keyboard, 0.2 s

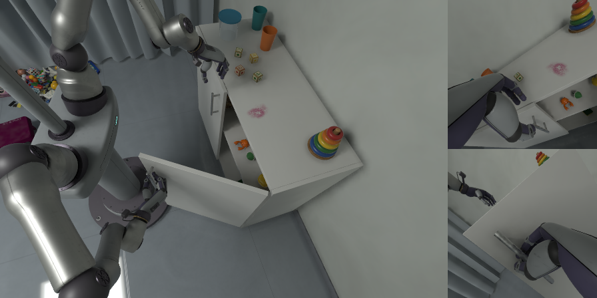R -233 880 329, -35 17 92, 93 0 36, 6, tips 17 40 137, 23 63 138, 6 63 138, -13 63 133. L 9 647 677, 0 100 0, -89 0 -46, 53, tips 17 -16 137, 26 -86 138, 5 -87 138, -15 -87 134. Camera 1551, 7 88 47, 100 -8 0

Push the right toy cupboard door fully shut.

R> d12 w45 e3 x1
